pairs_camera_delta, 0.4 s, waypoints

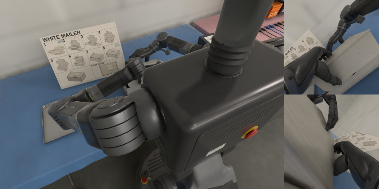R -28 -171 974, -38 72 59, -84 1 -55, 80, tips 15 -1 125, 21 94 125, 4 94 125, -12 95 121, -28 96 107. L -24 -114 836, 1 42 91, 19 89 -41, 90, tips 16 11 123, 21 -95 126, 4 -94 126, -13 -91 122, -28 -93 107. Base. Camera 1454, -6 -63 -77

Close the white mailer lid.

R: position x=+0 y=+0 z=+0 rotation rx=+0.1 ry=-0.2 rz=+0.0 grip=+1 thumb thumb_x=+0 thumb_y=+0 thumb_z=+0 index index_x=+1 index_y=+1 index_z=+0 middle middle_x=+0 middle_y=+0 middle_z=+0 ring ring_x=+0 ring_y=+0 ring_z=+0 little little_x=+0 little_y=+0 little_z=+0 | L: position x=+6 y=+7 z=+0 rotation rx=-12.3 ry=+2.4 rz=-0.8 grip=-14 thumb thumb_x=-1 thumb_y=-8 thumb_z=+3 index index_x=+0 index_y=+9 index_z=+0 middle middle_x=+0 middle_y=+6 middle_z=+0 ring ring_x=+0 ring_y=+1 ring_z=+0 little little_x=+0 little_y=+7 little_z=+2 | base forward=+0 left=+0 turn_left=+0.0
